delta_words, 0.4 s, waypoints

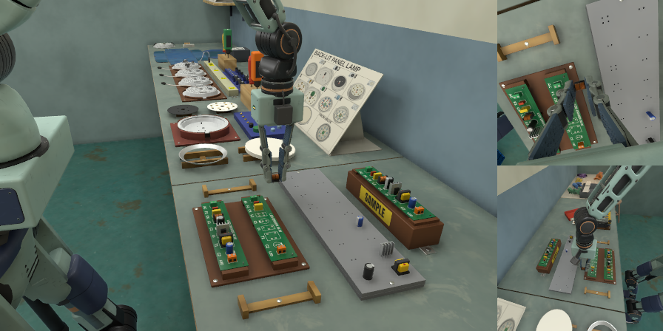R 60 379 732, 1 100 0, 97 -1 25, 20. Base. Camera 467, 0 45 90, 100 0 0

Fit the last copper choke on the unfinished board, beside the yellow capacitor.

R left 31 down 22 near 68 tipaway 0 close 7 B500500500
